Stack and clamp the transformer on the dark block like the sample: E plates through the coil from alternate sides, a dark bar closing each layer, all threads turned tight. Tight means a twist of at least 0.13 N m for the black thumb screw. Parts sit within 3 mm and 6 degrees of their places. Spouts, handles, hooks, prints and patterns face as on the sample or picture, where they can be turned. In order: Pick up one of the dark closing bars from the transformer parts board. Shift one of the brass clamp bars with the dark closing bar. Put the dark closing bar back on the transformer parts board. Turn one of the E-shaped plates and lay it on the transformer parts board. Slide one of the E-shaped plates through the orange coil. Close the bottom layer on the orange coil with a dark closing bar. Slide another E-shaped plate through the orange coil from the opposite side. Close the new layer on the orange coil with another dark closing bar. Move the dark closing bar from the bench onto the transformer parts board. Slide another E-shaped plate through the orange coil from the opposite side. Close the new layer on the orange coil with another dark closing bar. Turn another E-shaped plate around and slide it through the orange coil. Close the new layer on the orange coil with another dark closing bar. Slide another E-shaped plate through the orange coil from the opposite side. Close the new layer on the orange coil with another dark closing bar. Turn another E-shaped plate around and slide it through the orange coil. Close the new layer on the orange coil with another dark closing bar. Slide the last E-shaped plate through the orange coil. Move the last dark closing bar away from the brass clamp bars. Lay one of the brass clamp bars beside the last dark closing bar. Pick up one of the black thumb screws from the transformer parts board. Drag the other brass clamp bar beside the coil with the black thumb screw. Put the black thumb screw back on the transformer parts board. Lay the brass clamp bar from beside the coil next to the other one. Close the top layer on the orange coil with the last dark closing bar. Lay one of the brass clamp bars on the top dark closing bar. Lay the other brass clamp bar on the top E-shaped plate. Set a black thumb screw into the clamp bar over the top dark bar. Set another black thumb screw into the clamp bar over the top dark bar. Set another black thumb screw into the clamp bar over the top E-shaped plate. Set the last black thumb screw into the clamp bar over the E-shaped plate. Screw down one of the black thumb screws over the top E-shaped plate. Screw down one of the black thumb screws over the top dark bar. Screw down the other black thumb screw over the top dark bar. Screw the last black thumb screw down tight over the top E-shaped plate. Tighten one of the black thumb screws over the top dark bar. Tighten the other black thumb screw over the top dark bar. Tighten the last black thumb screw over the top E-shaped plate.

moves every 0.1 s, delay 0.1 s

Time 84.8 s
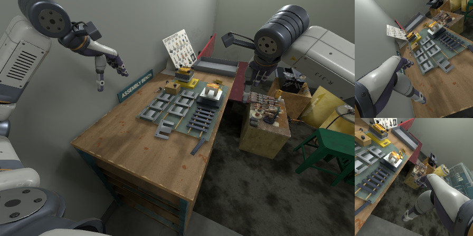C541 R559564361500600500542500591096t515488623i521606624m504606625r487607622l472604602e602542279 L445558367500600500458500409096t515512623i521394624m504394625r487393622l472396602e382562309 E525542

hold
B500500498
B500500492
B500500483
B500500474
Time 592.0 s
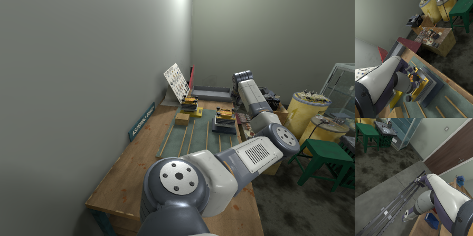C531 R642568246500600500599500512096t515488623i521606624m504606625r487607622l472604602e595546166 L582594432490599509448503415006t515469625i516440626m507455564r490457556l478458551e568570331 E583531

L500503500
L500503500
Lt503485496m500499499
hold
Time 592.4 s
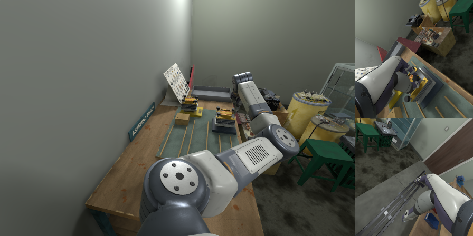C531 R642568246500600500599500512096t515488623i521606624m504606625r487607622l472604602e595546166 L582596432490599509448503415006t515469625i516440626m507455564r490457556l478458551e568571331 E583531

hold
L500501500
L500503500
L500504500
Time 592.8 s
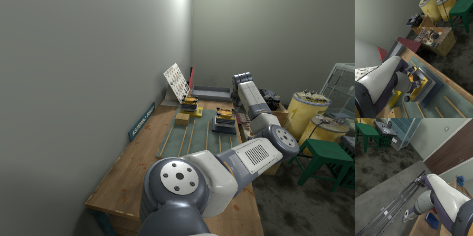C531 R642568246500600500599500512096t515488623i521606624m504606625r487607622l472604602e595546166 L582596432490599509448503415007t517469625i516440626m507454563r490457556l478458551e568571331 E583531

L500503500
L500503500
L500503500
hold
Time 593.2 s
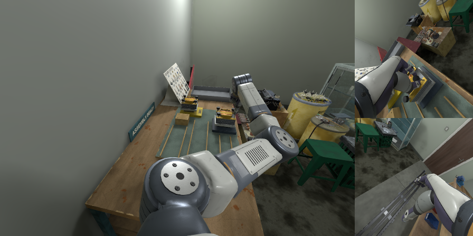C531 R642568246500600500599500512096t515488623i521606624m504606625r487607622l472604602e595546166 L582598432490599509448503415007t517469625i516440626m507454563r490457556l478458551e568572331 E583531

hold
hold
L500501500
L500503500
L500505500
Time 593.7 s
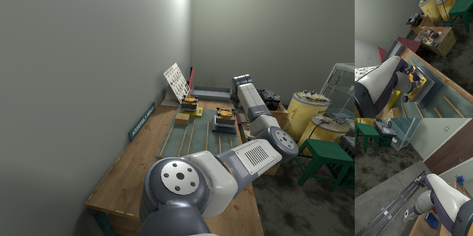C531 R642568246500600500599500512096t515488623i521606624m504606625r487607622l472604602e595546166 L582598433490599509448503415007t517469625i516440626m507454563r490457556l478458551e568572331 E583531

L500504500t500485495
L500504500
L500504500
hold
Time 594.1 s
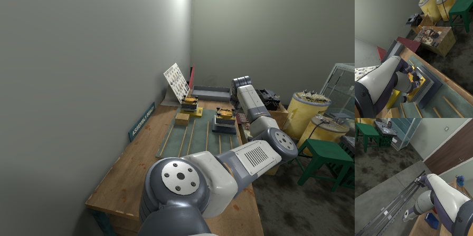C531 R642568246500600500599500512096t515488623i521606624m504606625r487607622l472604602e595546166 L582600432490599509448503415007t516469625i516440626m507454563r490457556l478458551e568573331 E583531

hold
hold
L500501500
L500503500
L500504500
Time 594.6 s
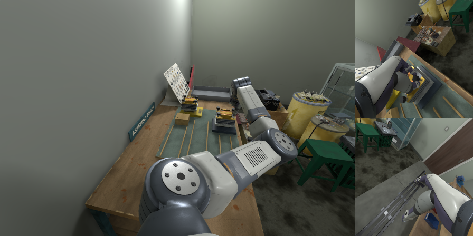C531 R642568246500600500599500512096t515488623i521606624m504606625r487607622l472604602e595546166 L582601433490599509448503415007t516469624i516440626m507454563r490457556l478458551e568574331 E583531

L500504500e501499498
L500504500
L500503500
hold
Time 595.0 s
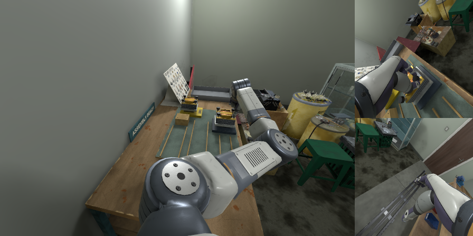C531 R642568246500600500599500512096t515488623i521606624m504606625r487607622l472604602e595546166 L582603433490599509448503415007t516469624i516440626m507454563r490457556l478458551e568574330 E583531

L500501500
hold
hold
Lt501489497i501512496
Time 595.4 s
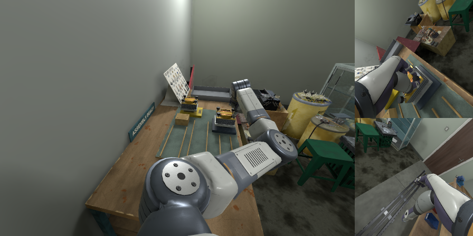C531 R642568246500600500599500512096t515488623i521606624m504606625r487607622l472604602e595546166 L582604433490599509448503415007t516469624i516440626m507454563r490457556l478458551e568575330 E583531

Lt500496499i500504499
Lt500501500i500499500
Lt500503500i500497500
Lt500505500i500495500
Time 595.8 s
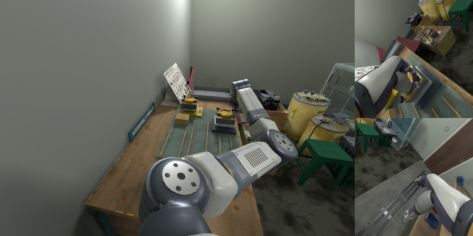C531 R642568246500600500599500512096t515488623i521606624m504606625r487607622l472604602e595546166 L582604433490599509448503415009t516470625i515438626m507454563r490457556l478458551e568575330 E583531

Lt500507500i500492499m500502504r500501502l500502504
Lt500502500i500495499m500503505r500502506l500501503
Lm499501505r500501504l501502506
Lm499500506l501500503
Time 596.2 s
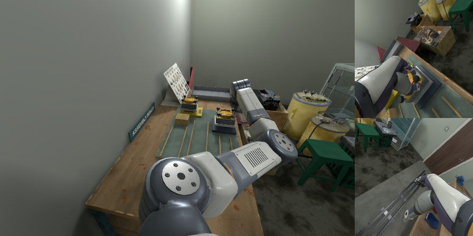C531 R642568246500600500599500512096t515488623i521606624m504606625r487607622l472604602e595546166 L582603433490599509448503415016t515475625i516432625m507457567r490459560l478460554e568575330 E583531

Li499501500m499500506r500500502l500500503
Lm500500505l500500502
Lr500500502
Li500501500r500500502
L500499500r500500502l501500501
